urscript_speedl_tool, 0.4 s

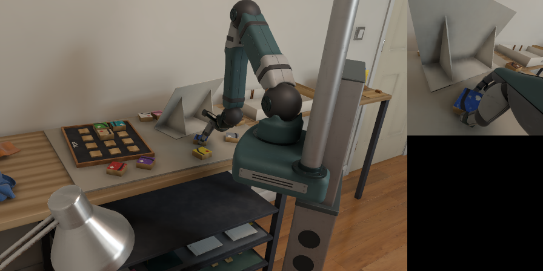R 49 677 1484, -51 85 12, 18 -4 98, 33, tips 15 13 124, 16 78 126, 7 44 69. Base. Camera 708, 3 41 91, 100 -8 0

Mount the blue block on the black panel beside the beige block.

speedl(in_tool([0.003, 0.001, 0.001, 0.27, -0.71, -0.73]), a=5)
rq_move(208)
set_thumb([0.000, 0.000, 0.000])
set_index([0.000, 0.000, 0.000])
set_middle([0.000, 0.000, -0.008])
set_base([0.000, 0.000, 0.000])
